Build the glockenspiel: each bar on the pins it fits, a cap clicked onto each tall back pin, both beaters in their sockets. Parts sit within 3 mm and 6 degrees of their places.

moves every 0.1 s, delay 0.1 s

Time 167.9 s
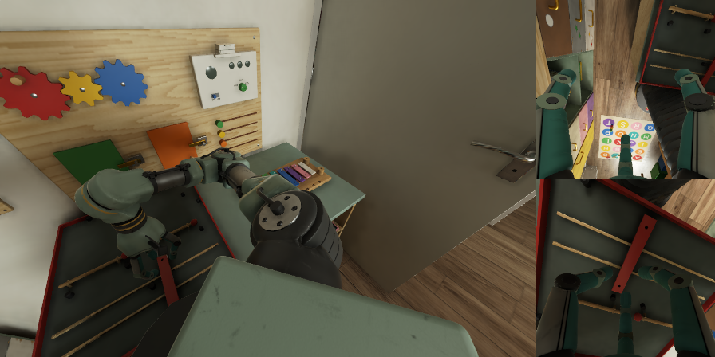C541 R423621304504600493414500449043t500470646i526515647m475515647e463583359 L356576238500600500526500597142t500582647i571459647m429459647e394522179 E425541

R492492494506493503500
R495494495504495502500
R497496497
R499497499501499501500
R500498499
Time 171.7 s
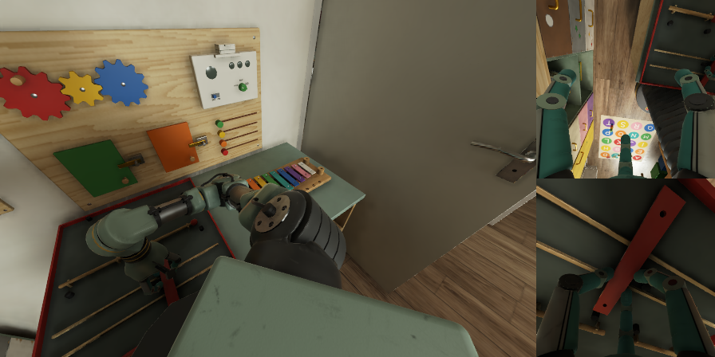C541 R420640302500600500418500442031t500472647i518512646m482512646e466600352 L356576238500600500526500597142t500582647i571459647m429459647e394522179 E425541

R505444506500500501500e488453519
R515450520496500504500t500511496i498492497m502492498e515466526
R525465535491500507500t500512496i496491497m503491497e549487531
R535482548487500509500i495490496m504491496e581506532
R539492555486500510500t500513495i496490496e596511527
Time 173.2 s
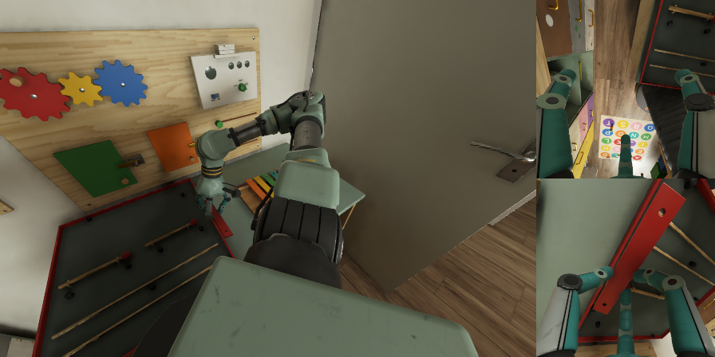C541 R452623351486597481420478444030t500471647i517510645m482511646e526541372 L356576238500600500526500597142t500582647i571459647m429459647e394522179 E425541

R540497555510501493500
R541497555510500492500
R541498555510500492500
R537503551510500492500
R531512544508500494500
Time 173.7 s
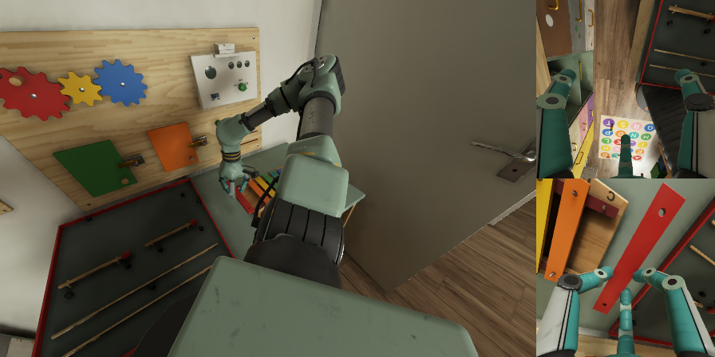C541 R468623374496600495418494443030t500471647i517510645m482511646e530527368 L356576238500600500526500597142t500582647i571459647m429459647e394522179 E425541

R524520532506500495500
R515521519
R508517508
R503510502
hold
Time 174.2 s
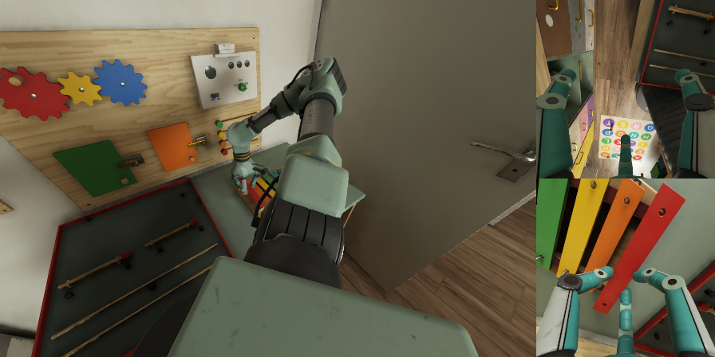C541 R474631383500600500418500443030t500471647i517510645m482511646e530530369 L356576238500600500526500597142t500582647i571459647m429459647e394522178 E425541

R501500499
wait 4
R500498498
Rt500515494i498492497
hold
hold
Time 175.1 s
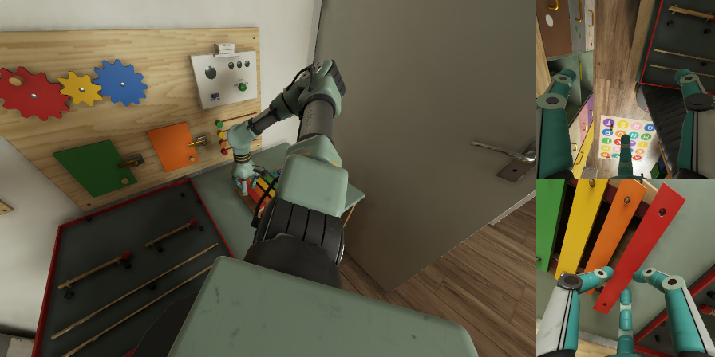C541 R474631383500600500418500443030t500472647i517510645m482511646e529530369 L356576238500600500526500597142t500582647i571459647m429459647e394522178 E425541

hold
R500500499499500500500
R499502500498501499500
R499504500
R500505500498501499500
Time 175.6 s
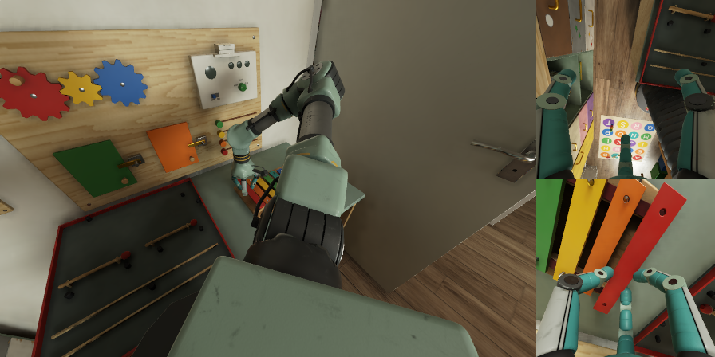C541 R473632383501600498418500443030t500472647i517510645m482511646e529532370 L356576238500600500526500597142t500582647i571459647m429459647e394522178 E425541

R500505500
R501505500
R501505499
R501506499
R500505499
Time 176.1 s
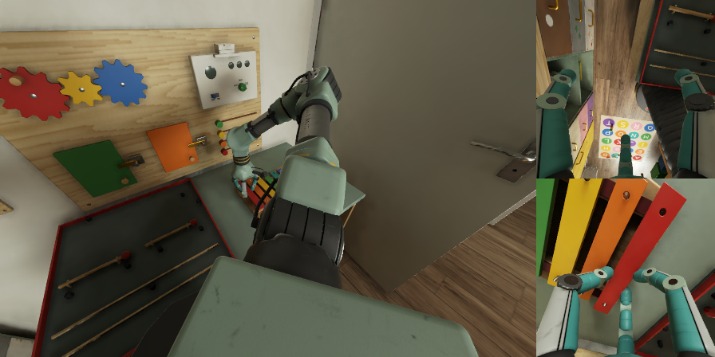C541 R473635383502600497417500444030t500472647i518510645m482511646e528535370 L356576238500600500526500597142t500582647i571459647m429459647e394522178 E425541

hold
hold
R501498499
hold
hold
hold
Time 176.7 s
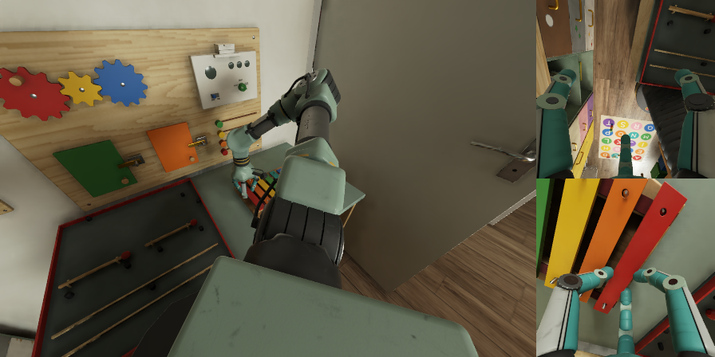C541 R473636383502600497417500444030t500472647i518510645m482511646e528535371 L356576238500600500526500597142t500582647i571459647m429459647e394522179 E425541

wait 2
Rt500507498i499496499m501496499
Rt500501500i499500500m501500500
R501497499t500498500i501501500m499501500
Rt500497500i503501500m497501500
R501498499t500496500i504501500m496501500
